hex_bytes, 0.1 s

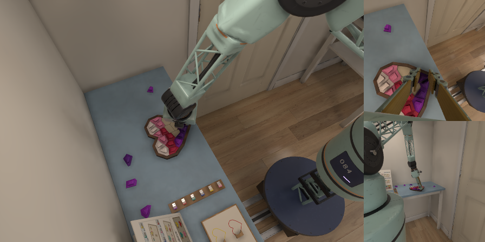R 10 939 544, 5 94 34, 99 0 -13, 30. Base. Camera 986, 1 87 50, 100 -1 0

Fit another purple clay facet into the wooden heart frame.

8207F4782800800800D43800800800
